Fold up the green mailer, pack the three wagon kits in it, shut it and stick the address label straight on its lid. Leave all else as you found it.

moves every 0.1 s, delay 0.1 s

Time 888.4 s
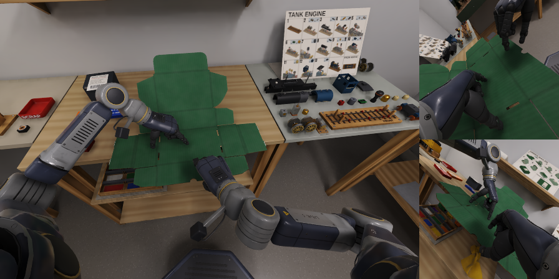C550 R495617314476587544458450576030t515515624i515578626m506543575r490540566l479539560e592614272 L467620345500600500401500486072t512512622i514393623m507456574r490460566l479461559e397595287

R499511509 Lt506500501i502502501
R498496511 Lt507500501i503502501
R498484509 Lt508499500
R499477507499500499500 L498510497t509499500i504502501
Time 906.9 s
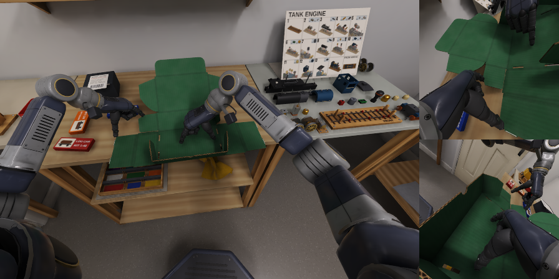C550 R491619351498600500401498486073t515486621i516604624m506543575r490540566l479539560e569589306 L429614363500600501432501427075t515513623i510390621m507456574r490460566l479461559e390592278

Rt500506502 L517498473i506507504
Rt498507502 L524494478i507511506
Ri498488502 L531495484i508513506
Rt502507502 L532495492i507509504
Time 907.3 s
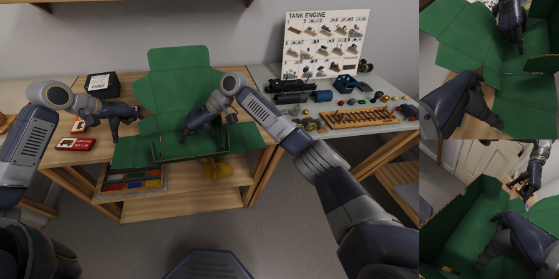C550 R491619351497600500401497485073t514485620i516603625m506543575r490540566l479539560e570590306 L436610353502600502433503426072t515513623i514394623m507456574r490460566l479461559e388594272

Rt499507502 L529495498498502502500i504504501
Rt500507502 L529500502i503500500e504494515
Rt499507503i498487503 L528506506i502497499
Rt499507502 L524511510i501494498
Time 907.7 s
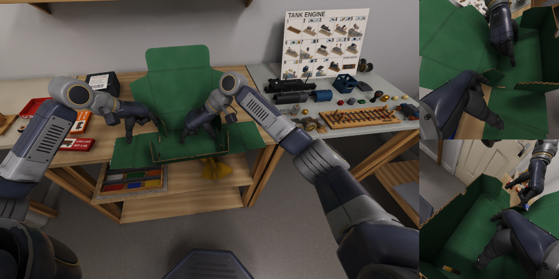C550 R491620351497600499401497485073t514486620i516604624m506543575r490540566l479539560e569590306 L448609353500600500431500427068t515513623i518403626m507456574r490460566l479461559e390593278

Rt500507502 L518515512
Rt503506502i497487503 L513516513i500497499
Rt498507502 L507512509i500500501
Rt499506502 L501504503i499502501
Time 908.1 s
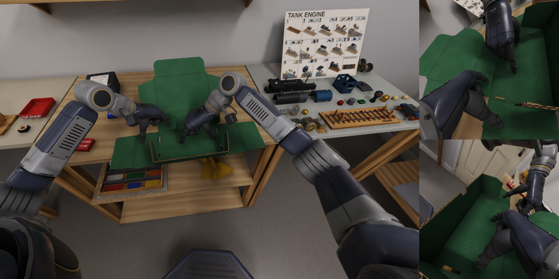C550 R491620351498600500401498485073t514486620i516604624m506543575r490540566l479539560e569590306 L455615357500600500431500428069t515513623i518400625m507456574r490460566l479461559e393594283

Rt501506502 L492489501i499502500
Rt499507502i498488502 L483472501i498502500
Rt500507502 L474467502500499499500e489480500
Rt498507502 L468471502499498498500i498496499
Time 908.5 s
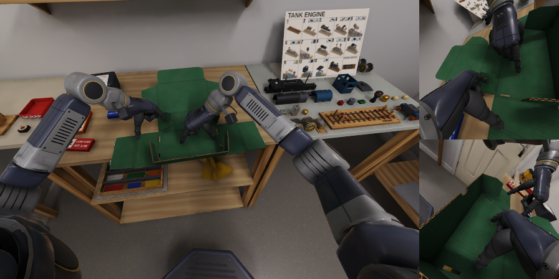C550 R491620351498600499401497485073t514486620i515603624m506543575r490540566l479539560e569590306 L450608358500600500431500428068t515513623i517402626m507456574r490460566l479461559e392592284

Rt499507502 L470478490495496495500i499494498
Rt501506502 L477483475491493490500i499493498
Rt503506503 L481490474490491488500
Rt499507503 L483497482491490487500
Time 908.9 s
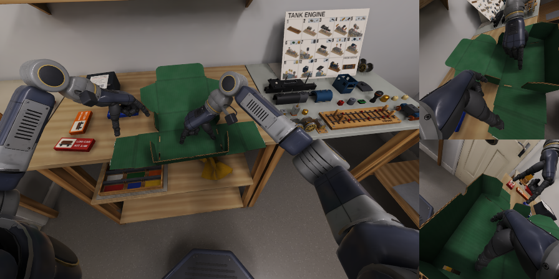C550 R491620351497600499401497485073t514486620i515604624m506543575r490540566l479539560e569590306 L439600353509599493436500423071t515513623i515397624m507456574r490460566l479461559e388588279

Rt500507503 L486504493491490486500
Rt501507502 L487509501491491486500e501510491
Rt498507502 L487512506492491487500
Rt499507502 L487513507493490487500
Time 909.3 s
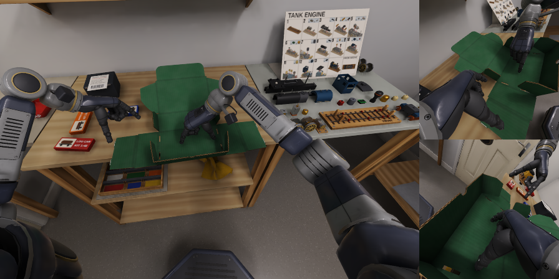C550 R491619351498600500401498485073t514485621i515603624m506543575r490540566l479539560e569590306 L433600348530594483448501415072t515513623i515394623m507456574r490460566l479461559e387593272

Rt501507502 L488513508493490486500
Rt499507502 L488513508493490486500
L492509505495494491500
Rt501507502 L497504502498498497500
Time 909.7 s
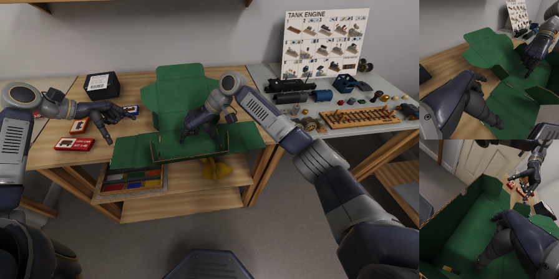C550 R491619351498600499401498485073t514485621i515603624m506543575r490540566l479539560e569590306 L428606352554582479463500407072t515513623i515394623m507456574r490460566l479461559e390598270

Rt503506502
Rt499507502
Rt503506502
Rt498507502
Rt499507502
hold
R503512500500503497500t503506502 L502506505498499497500
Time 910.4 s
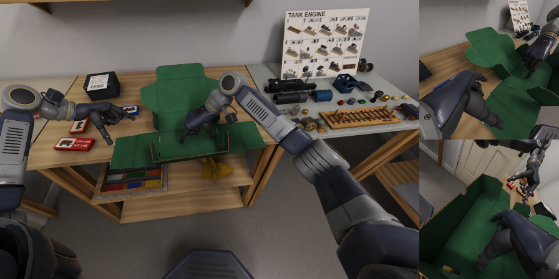C550 R491619351497600499401497484073t514486620i515603624m506543575r490540566l479539560e569590306 L428606352555581478463500407072t515513623i515394623m507456574r490460566l479461559e390599270

R504512496500505497500t499507502 L506517515496498490500
R505512493500506497500 L510525521495498486500
R505512491500507497500t503506503e511506494 L514526520495498486500
R504512491500506497500t504506503 L520521515497498489500
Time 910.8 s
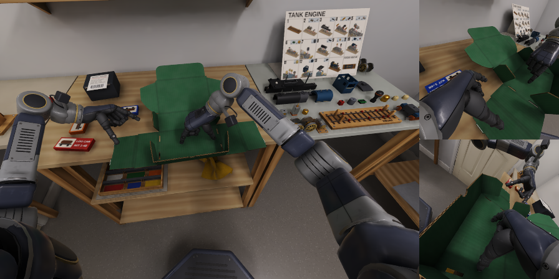C550 R491619349497600500401497489072t509486620i514604624m506543575r490540566l479539560e571591305 L430612357565572475465500406072t515513623i515394623m507456574r490460566l479461559e394602273

R504511494499504497500i501487503 L525515508498499495500e509508505
Ri503488503 L527509504e506507502
L527504503500500500500e506506502
Ri504487504 L526500501502500500500
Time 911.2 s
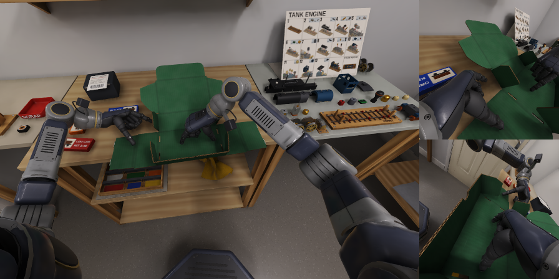C550 R492619348498600501400498494071t505488620i511604623m506543575r490540566l479539560e573592303 L440619361572564474466499406072t515513623i515394623m507456574r490460566l479461559e398605276

Ri505487504 L523498499503500499500
Rt507505503 L517493495507500497500
Ri505487504 L509488490512500495500
L505487486516500495500
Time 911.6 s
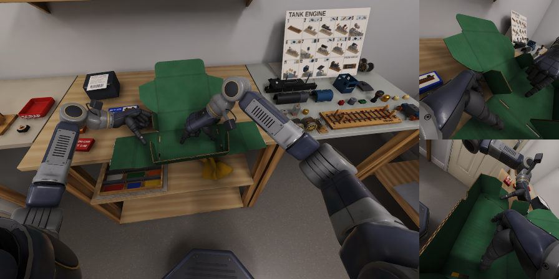C550 R492619348498600501400498495071t505488620i513604624m506543575r490540566l479539560e573592303 L450618361573564478466505406072t515513623i514394623m507456574r491460566l479461559e401609274

Ri505487503 L503490483517500495500i501500500
L503496484517500494500i502500500
Ri506487503 L503504489516501494500
R503502497499498497500 L502506494512501496500
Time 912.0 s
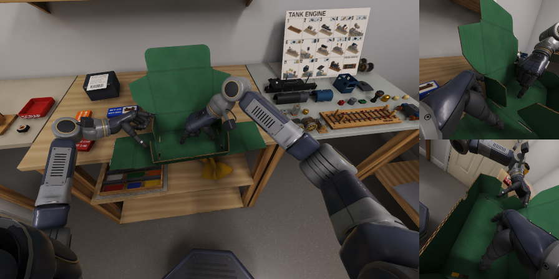C550 R492619348498600501400498495071t505488620i514604624m506543575r490540566l479539560e573592303 L451614355579561494468531410072t515513623i514394623m507456574r491460566l479461559e407619264

R501485498499496497500 L502507497506500499500t496500500e506505493
R504470499499496499500 Lt491501499
R511460499t501498501i499504500 Lt489501499
R522461496500502501500t501496500i497512497 Lt487502499i500503501
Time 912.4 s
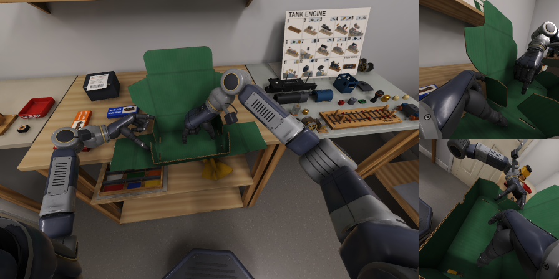C550 R492613347499600500400499491060t511492623i519592627m506543575r490540566l479539560e572588305 L451614354581559500470541414071t524511624i516394623m507456574r491460566l479461559e410621261

R533465494500507502500i496512497 L503505499t485502498i500504501
R541471493500510503500t503497500e534498488 Lt483503498i500506502
R545478494500512504500i499505498e537502483 Lt482503498i500506502
R547488494500513505500 Lt482503498i501507502
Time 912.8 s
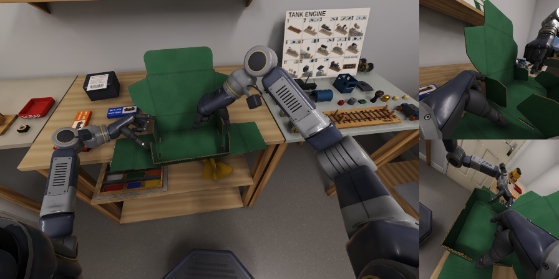C550 R505598345496600500400496500070t513489623i516603625m506543575r490540566l479539560e582585303 L451614354581558499470541414070t523511624i515396624m507456574r491460566l479461559e410621261

R549501496501513506500 Lt480502497i500507502
R549510497502514507500
R549513497502515507500 Lt479502497i500505501
R549514496502515507500e521527458 Lt478502496
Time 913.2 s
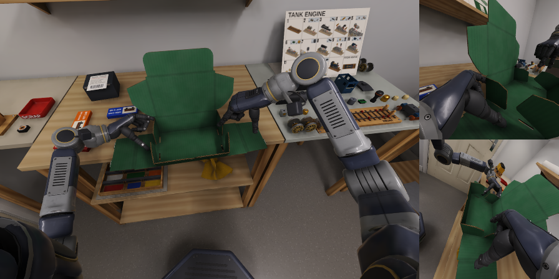C550 R526597343487599504403487520070t515488623i516602625m506543575r490540566l479539560e596594290 L451614354581558499470541414068t521512623i515401625m507456574r491460566l479461559e410621261

R548514497502514507500e516525458 L501508500502501500500t477502496i501504501
R548514497502514507500e509524459 Lt476502496
R548515496502514507500 Lt476502496
R545519495503512509500 Lt475502496
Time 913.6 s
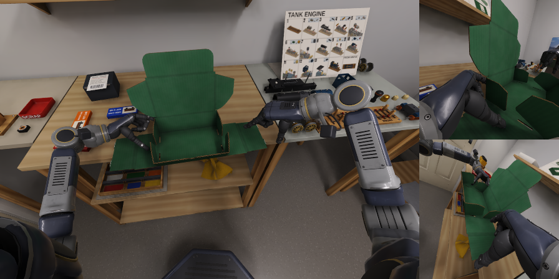C550 R544602342479597510410477538070t515488623i516602625m506543575r490540566l479539560e603606271 L451614354581558499470540413067t520512623i515403626m507456574r491460566l479461559e409621261

R539524492505507511500 Lt477502496
R532528490507503513500 Lt476502496
R525530489508499514500
R517524491506498511500 Lt476502495
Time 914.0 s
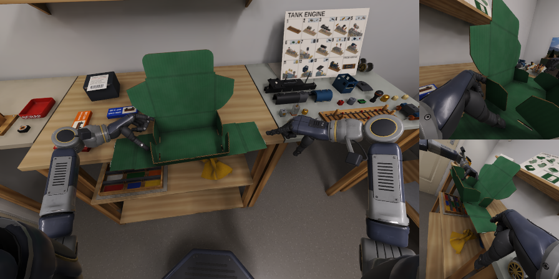C550 R564613339464590522423457548070t515488623i516602625m506543575r490540566l479539560e597618254 L451614354581558499470540413067t519512623i515404626m507456574r491460566l479461559e409621262

R507511496503499505500 Lt475502495
Li501501500
Lt473501494
Lt472501494
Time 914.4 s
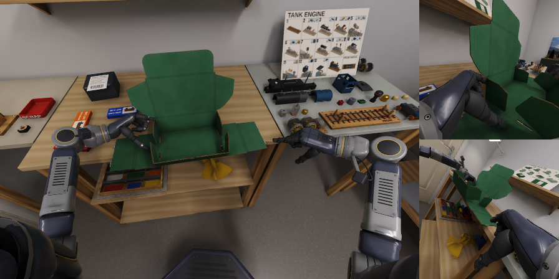C550 R568619337454585527427447543070t515488623i516602625m506543575r490540566l479539560e592623250 L451614354582558499470540413067t519512623i515404626m507456574r491460566l479461559e409621262

hold
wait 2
Lt474502494i501502501
R499501500
R500513502501499503500 Lt475502494
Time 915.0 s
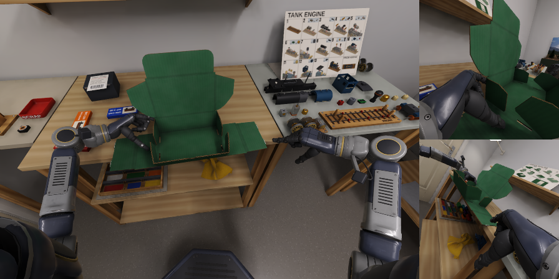C550 R568619337455585527427447543070t515488623i516602625m506543575r490540566l479539560e592623250 L451614354582558499471539413067t518512623i516404626m507456574r491460566l479461559e409621262

R501528505503498506500
R501537507504497508500e491506497 Lt478501495
R500537507505497508500 Lt480502496i500501500
R493524504 Lt482502497
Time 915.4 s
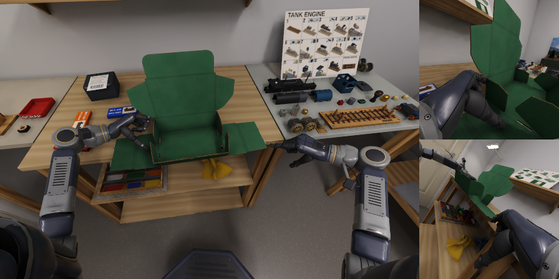C550 R568631339446579529431438538070t515488623i516602625m506543575r490540566l479539560e589624249 L451613354582558499471540413067t519512623i516404626m507456574r491460566l479461559e409621261

R484509500501500501500 Lt479500496i500500499
R479501498 Lt483501497
R479498498
R484488499500500499500 Lt480500497i500503502
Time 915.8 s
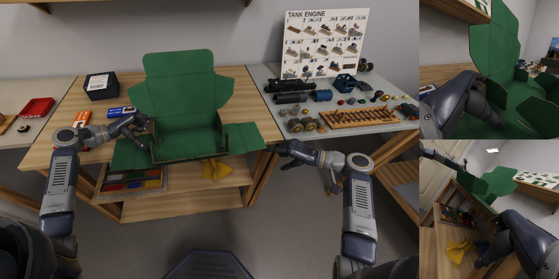C550 R563635340443577530433436537070t515488623i516602625m506543575r490540566l479539560e584627248 L451614354581558499470540413067t520512623i516403625m507456574r491460566l479461559e409621261

R491476499499500498500 Lt481500497i500504502
R494468499498500497500i499505498 Lt482499498i500503501
R492466499i499506498e512493505 Lt483498498
R487465499499500499500i499507498 Lt490498499i501500499
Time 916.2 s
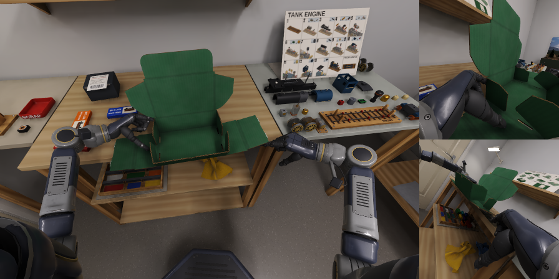C550 R558624339446579529431439538070t515488623i515602625m506543575r490540566l479539560e585627249 L451614354581558499470540413066t520512623i515405626m507456574r491460566l479461559e409621262

R482465499499500499500i500506498 Lt486496499i501499499
R477465499497501500500i500504498 Lt486495500i501498500
R474467497493503502500 Lt486496500i500500501
R473472497489504504500 Lt487496500
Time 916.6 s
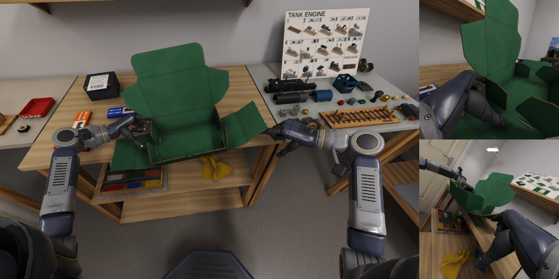C550 R550609339447580526431441541072t515488623i515605624m506543575r490540566l479539560e589624252 L451614354581558499470540413066t523511623i515403626m507456574r491460566l479461559e410621261

R473477496486505506500i501505498 Lt489497500i501501500
R473483496486506508500 Lt489496500
R474489496486506509500e497501502 Lt491497500i501499499
R474494496487507510500i501506498e493505498 Lt491497500
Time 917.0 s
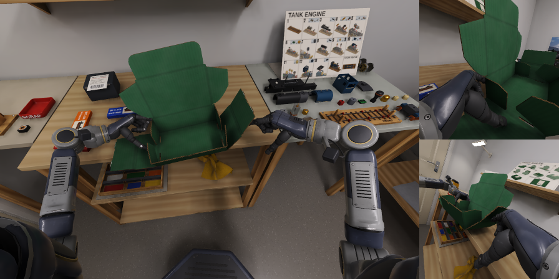C550 R537600337441579515440444558071t515488623i515604624m506543575r490540566l479539560e590622256 L451615354581558499470540414064t524509623i516403626m507456574r491460566l479461559e410621261

R474498496488508511500i501506498e487509494 Lt490498500
R475501496489508512500i501506498 Lt488498501i500501501
R476503496490508512500 Lt488498500i500502501
R477507498491507513500i501501499 Lt487498500
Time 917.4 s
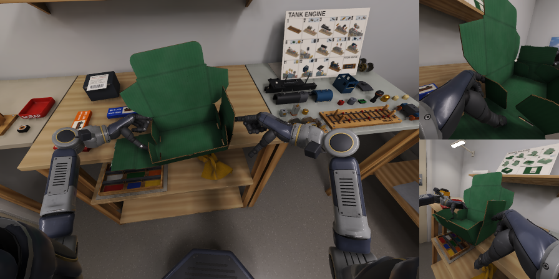C550 R526599335429570509457447574074t515488623i515609622m506543575r490540566l479539560e585625254 L451615354581558499470541414065t524508623i515401625m507456574r491460566l479461559e410621261

R477511499492507514500i501499500 Lt487498500
R477514500493507514500 Lt486497500
R478514500494506514500i500501500
R483510499496503509500 Lt486497500
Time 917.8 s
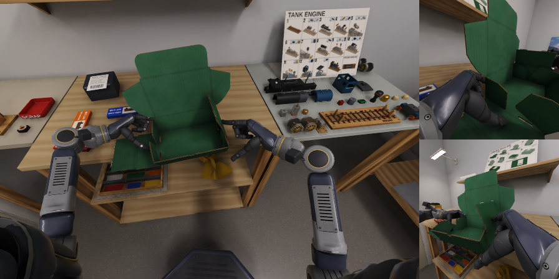C550 R516603336416554511478449583073t515488623i515607623m506543575r490540566l479539560e571631246 L451614354581558499470541414065t523509623i515402626m507456574r491460566l479461559e410621261

R489506499i502499500 Lt486497500
R494503499499499499500i502496502 Lt485497500
Ri502494502 Li502503501
Ri503493503 Lt484497500
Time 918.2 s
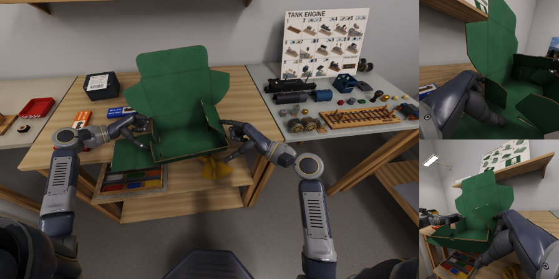C550 R513604336414549513485450585075t515488623i514611621m506543575r490540566l479539560e564633241 L450614354581558499470540414064t522509623i514402625m507456574r491460566l479461559e410621261

Ri503492503
Lt484498499i503503501
Rt501501501i505495503 Lt483498499
Rt502509502i507498502
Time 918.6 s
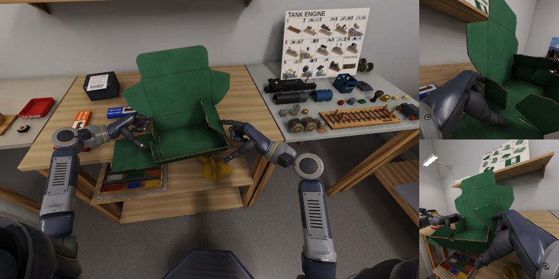C550 R514604336414549513485450585074t515488623i515609622m506543575r490540566l479539560e564633241 L451614354581558499470540413064t522509623i515402626m507456574r491460566l479461559e410621261

Rt503519503i506499501 Lt483497500
Rt504531503i505500500
Rt503530501i503492503 Lt483497499
Rt503528499i505488504 Lt482498499
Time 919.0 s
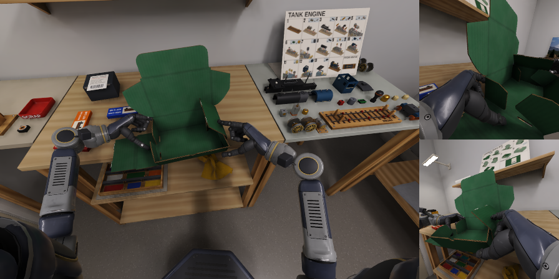C550 R513604336414549513485450585051t519511627i519610622m506543575r490540566l479539560e564633241 L451614354581558499470540413064t522508624i516402626m507456574r491460566l479461559e410621261

Rt502525497i505486505 Lt482498498
Rt502525495i505490503 Lt482497499i501503501
Rt503526493i503496501 Lt482497499
Rt502524492i499502499 Lt482496499
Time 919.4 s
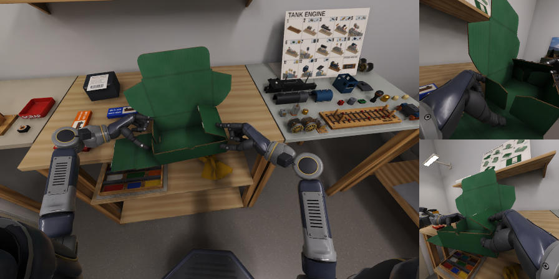C550 R513604336414549512484450585020t521537624i525600626m506543575r490540566l479539560e564633241 L451614354581558498470540413064t521508623i516402626m507456574r491460566l479461559e410621262

Rt500517494i495506498 Lt482497499i500503500
Rt496506497i493506498 Li500502500
Rt494492500i493506497
Lt481498499
